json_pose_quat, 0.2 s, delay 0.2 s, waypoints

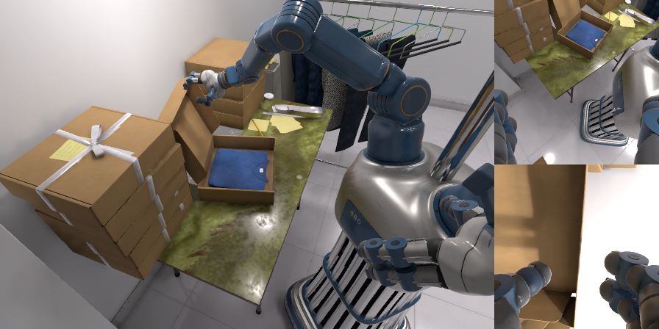R 484 -636 419, 76 -49 -43, 39 -19 90, 46, tips 0 -35 116, 15 34 117, -15 34 117. L 370 190 625, 5 -75 -67, -98 -15 10, 115, tips 0 72 116, 15 -71 117, -15 -71 117. Camera 634 289 931, -25 -67 -70, -93 37 -2
{"right": {"position": [0.484, -0.636, 0.419], "rotation": [0.474, 0.732, 0.425, 0.244], "gripper": 0.046, "thumb": [0.000, -0.035, 0.116], "index": [0.015, 0.034, 0.117], "middle": [-0.015, 0.034, 0.117]}, "left": {"position": [0.370, 0.190, 0.625], "rotation": [0.299, 0.705, -0.580, 0.279], "gripper": 0.115, "thumb": [0.000, 0.072, 0.116], "index": [0.015, -0.071, 0.117], "middle": [-0.015, -0.071, 0.117]}}

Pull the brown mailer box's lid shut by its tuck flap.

{"right": {"position": [0.523, -0.656, 0.406], "rotation": [0.475, 0.734, 0.421, 0.242], "gripper": 0.034, "thumb": [0.000, -0.029, 0.116], "index": [0.015, 0.028, 0.117], "middle": [-0.015, 0.028, 0.118]}}
